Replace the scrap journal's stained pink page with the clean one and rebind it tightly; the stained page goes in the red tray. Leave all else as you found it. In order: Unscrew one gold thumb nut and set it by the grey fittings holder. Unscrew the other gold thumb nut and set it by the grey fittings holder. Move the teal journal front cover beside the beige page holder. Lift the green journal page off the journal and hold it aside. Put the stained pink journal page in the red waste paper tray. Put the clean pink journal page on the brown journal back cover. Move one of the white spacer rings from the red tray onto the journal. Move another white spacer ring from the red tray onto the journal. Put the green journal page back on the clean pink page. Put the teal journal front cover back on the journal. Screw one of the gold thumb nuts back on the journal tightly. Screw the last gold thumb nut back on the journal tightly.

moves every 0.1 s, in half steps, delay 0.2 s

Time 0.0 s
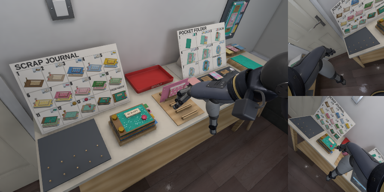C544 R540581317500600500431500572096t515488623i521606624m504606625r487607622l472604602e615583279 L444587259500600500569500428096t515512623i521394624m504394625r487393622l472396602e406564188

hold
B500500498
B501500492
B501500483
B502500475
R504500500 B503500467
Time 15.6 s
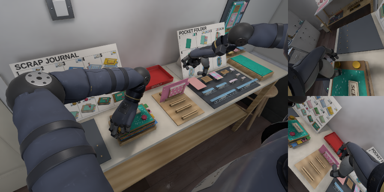C544 R559594389500600500423500564023t516520607i517574607m506544574r490540566l478539559e654537349 L485629338500600500552500586038t515479624i523427626m506427625r490460566l478461560e452554305

Lt501501500
Lt500495500i500507499m500505500
L498500498t500488500i500513499m500512500
Lm500512500
Lt500495500i500505500m500505500
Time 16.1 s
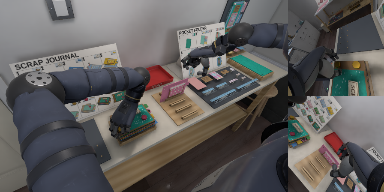C544 R559594389500600500423500564023t516520607i517574607m506544574r490540566l478539559e654537349 L485629338500600500552500586029t515476624i523433625m506432625r490460566l478461560e451554305

Li500499500
Lt501488497i499503499m500504498r500499498l501500498
Lt502478493i499509497m500509496r500500497
Lt503473490i498512496m500511495l501500497
L500500500500498500500r500500497
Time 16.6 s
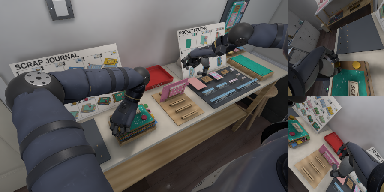C544 R559594389500600500423500564023t516520607i517574607m506544574r490540566l478539559e654537349 L485629338500600500552500586018t515471624i523438625m506437625r490460565l479461558e451554305

L500500500500490500500t503474490i498512496m499513495r500500497l501500497
L498500498500478500500r500500497
L498500498500466500500r500500497l500500498
L500500498500454500500m500513494r500499497l500500498
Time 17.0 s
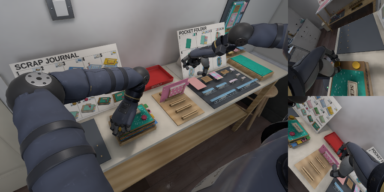C544 R559594389500600500423500564023t516520607i517574607m506544574r490540566l478539559e654537349 L485629338500600501545499589017t514470624i524439625m506438625r490460561l479461555e451555305

L500500498500438500500e485510490
L500500498500424500500r500499498l500499498
L500500500500408500500e467508472
L500500500500396498500
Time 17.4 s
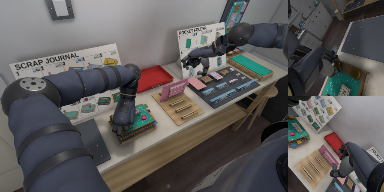C544 R559594389500600500423500564023t516520607i517574607m506544574r490540566l478539559e654537349 L485629338499600500503500600017t514470624i524439625m507438625r490459558l479460553e448557303

L498500500500390498500r500499498l500499499e446508447
L498500500500390498500e443500437
L500500500500390500500
L500500500502390500500t505475491r499498499l500499499e445492421
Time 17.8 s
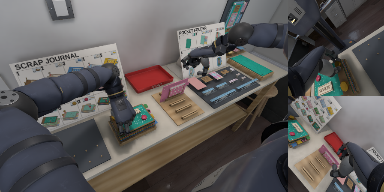C544 R559594389500600500423500564023t516520607i517574607m506544574r490540566l478539559e654537349 L485629338500600500431500572016t514469624i524439625m507437625r490458556l478459552e438558292

L500500500502390500500
L500500500502390498500e459474419
L498500500502390498500
L498500500502394500500e485444438
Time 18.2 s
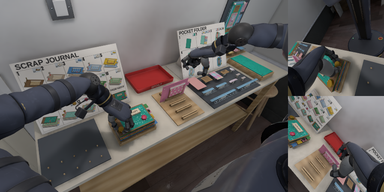C544 R559594389500600500423500564023t516520607i517574607m506544574r490540566l478539559e654537349 L485629338499600500400499499017t515470624i524439625m507438625r490457556l478458551e427555276

L500500500502414500500
L500500500502434500500e519424490
L500500500500442500500
L498500500500448500500e559396527
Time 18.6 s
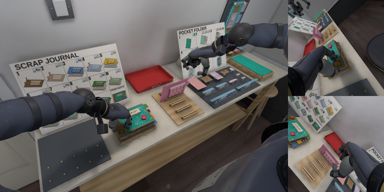C544 R559594389500600500423500564023t516520607i517574607m506544574r490540566l478539559e654537349 L485629338500600500421500439016t516469624i524439625m507438625r490457556l478458551e427542267

L498500500500460500500e546430522
L498500500500472500500e519474508
L500500500500476500500
L500500500500478500500t502476491i498513495
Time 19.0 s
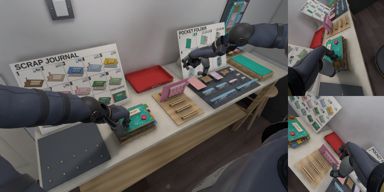C544 R560594389500600500423500564023t516520607i517574607m506544574r490540566l478539559e654537349 L485629338500600500443500418016t516469624i524439625m507438625r490457556l478458551e435528271

L500500500500478500500
L498500500500476500500
L498500500500476500500e470552480
L500500500500476500500
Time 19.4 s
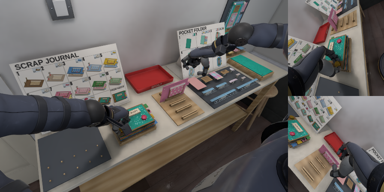C544 R559594389500600500423500564023t516520607i517574607m506544574r490540566l478539559e654537349 L485629338500600500457500410016t515469624i525439625m507438625r490457556l478458551e430535268

L498500500500478500500e481542490
L500500500500462502500e478560495
L498500500500430502500
L498500500502406500500
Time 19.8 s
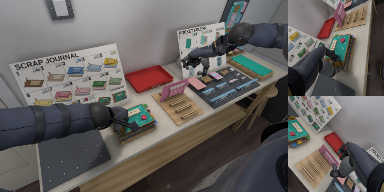C544 R559594389500600500423499564023t516520607i517574607m506544574r490540566l478539559e654538349 L485629338500600499477499403016t515469624i525439625m507438625r490457556l478458551e425546266

L498500502502394500500
L498498502500390500500e545514596
L498500502500388500500
L498500500500388502500e565500596
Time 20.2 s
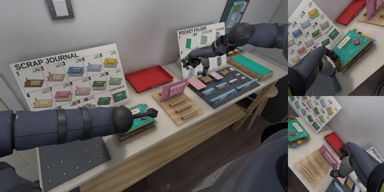C544 R559594389500600500423500564023t516520607i517574607m506544574r490540566l478539559e654537349 L485629338501600500549500413016t515470624i525439625m507438625r490457556l478458551e430553280

L498500500500390502500
L498498500498390502500e564500570
L498498498498390500500e567470558
L498498498498406502500e553472543
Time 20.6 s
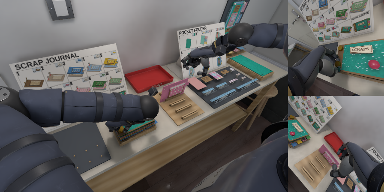C544 R559594389500600500423500564023t516520607i517574607m506544574r490540566l478539559e654537349 L485629338501600501597499475016t515470624i525439625m507438625r490457556l478458551e442555297

L498498498500446502500
hold
hold
hold
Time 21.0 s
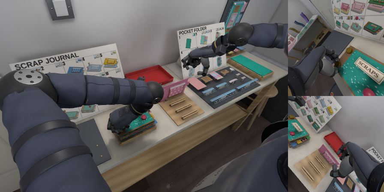C544 R559594389500600500423500564023t516520607i517574607m506544574r490540566l478539559e654537349 L485629338500600500598500519016t515470624i525439625m507438625r490457556l478458551e449552303

L500500498500500500500
hold
hold
hold
L500500500500500500500
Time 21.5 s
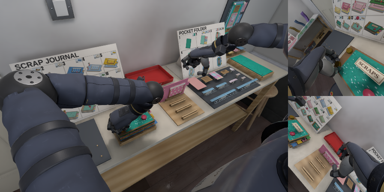C544 R559594389500600500423500564023t516520607i517574607m506544574r490540566l478539559e654537349 L485629338500600501598500520016t516470624i525439625m507438625r490457556l478458551e449552303

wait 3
L498498498500504500500t502480493i497511496m499510495
L498498498500512500500t501492498i499504499m500504498
L498498500498524500500t500501500i500499500m500499500e503470494
L498498498498540500500t500502500i501498500m500498500e503458490
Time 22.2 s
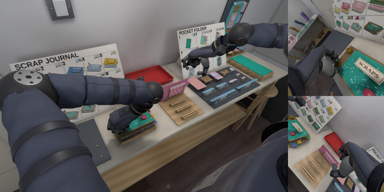C544 R559594389500600500423500564023t516520607i517574607m506544574r490540566l478539559e654537349 L485629338500600501598500518017t516470624i524439625m506438625r490457556l478458551e449552302

L500498498500570500500t499502500i500497500m500496500
L500500500500594500500t499503500i500496500m500496500
L498500500500606500500t499505500i499493500m500494500r500501502l500501501
L498498500500608500500t499503500r500502506l501503503
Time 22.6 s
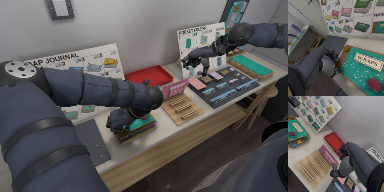C544 R559594389500600500423500564023t516520607i517574607m506544574r490540566l478539559e654537349 L485629338500600500597500478023t516473624i525436625m506435625r490457556l478458551e446545298

L500498498502610500500r500502504l501502506
L502498500502610498500r500501507l501501504e441490406
L502500498500610498500r500501505l500500502
L500500500500608500500r500501505l500500502e464482417
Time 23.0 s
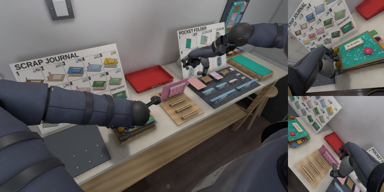C544 R559594389500600500423500564023t516520607i517574607m506544574r490540566l478539559e654537349 L485629338499600500552500414032t515477624i524430625m506430625r490459560l478460555e433542281

L498500500500600498500r500500502
L500500500500592498500r500500501e513442475
L500500500500574498500l501500502
L500498502500548498500e538440517
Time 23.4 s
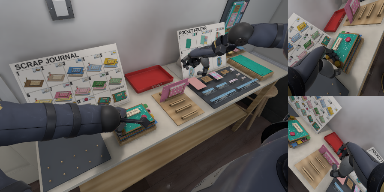C544 R559594389500600500423500564023t516520607i517574607m506544574r490540566l478539559e654537349 L485629338499600499478499402032t515477624i524430625m506430625r490460566l478460557e430535269

L498498502500530498500i500500501e519476508
L498498502500524500500e500502500
L498500502502524500500
L500500500500526500500
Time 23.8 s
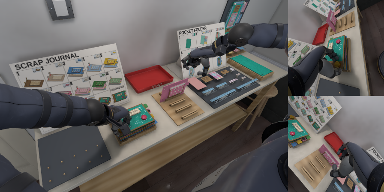C544 R559594389500600500423500564023t516520607i517574607m506544574r490540566l478539559e654537349 L485629338500600500446500416032t515477624i524430625m506430625r490460566l479460559e435528271

L500500500500526500500
L500500500500524500500
L500500500500526500500e472562484
L500500500500542500500e468590484
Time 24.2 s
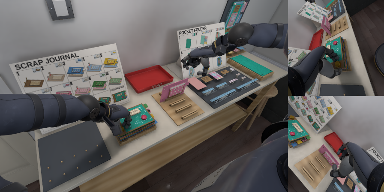C544 R559594389500600500423500564023t516520607i517574607m506544574r490540566l478539559e654537349 L485629338500600500432500427032t515477624i524430626m506430625r490460566l479460559e428539267

L500500498500566500500e472614495
L498502498500582500500
L498502500500596500500
L500500502500606500500
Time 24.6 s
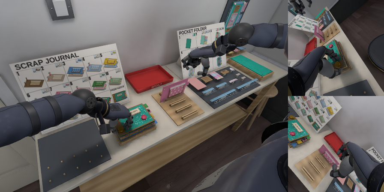C544 R559594389500600500423500564023t516520607i517574607m506544574r490540566l478539559e655538349 L485629338500600500410500457032t515477624i524430626m506430625r490460566l479460559e423559267

L502500500500610500500
L502500500500610500500e548510588
L500500500500610502500
L500500500500610504500e559488582
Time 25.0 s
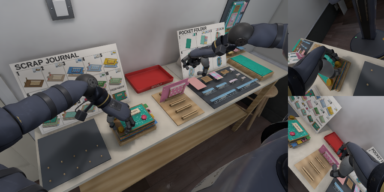C544 R559594389500600500423500564023t516520607i517574607m506544574r490540566l478539559e654537349 L485629338501600501405500532032t515477624i524430626m506430625r490460566l479460559e430566283

L500500500500610504500e561482576
L500498502500610504500
L498500502500610504500e554482553
L500500502502610502500e549462542
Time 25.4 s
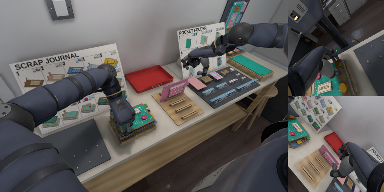C544 R559594389500600500423500564023t516520607i517574607m506544574r490540566l478539559e654537349 L485629338501600500458500591032t515477624i524430626m506430625r490460566l479460559e442564298

L498500500502610502500e543452531
L498498500500600504500
L500498500500560502500
L500500502500522502500
